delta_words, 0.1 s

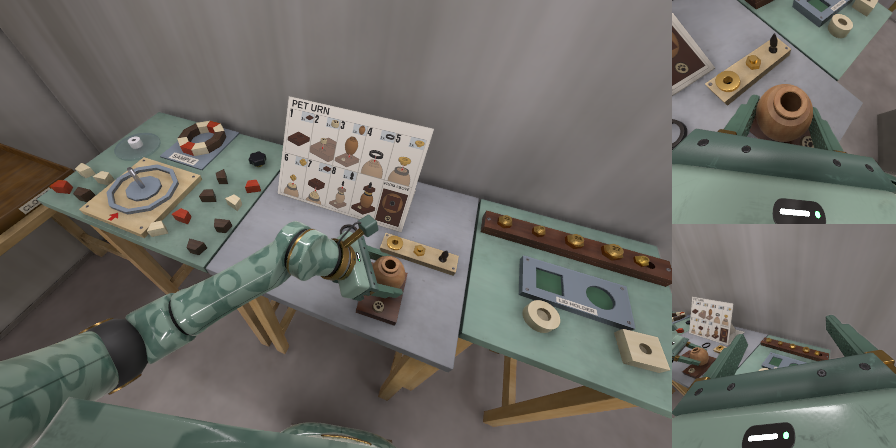R 483 224 23, 1 7 100, 97 -23 1, 110. L 104 515 271, 76 64 14, 17 0 -99, 67. Base. Head 8 52. Camera 572, 0 79 61, 100 0 0

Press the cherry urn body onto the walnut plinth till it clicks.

R right 0 L left 1 down 10 tipaway 0 close 10 B500500500
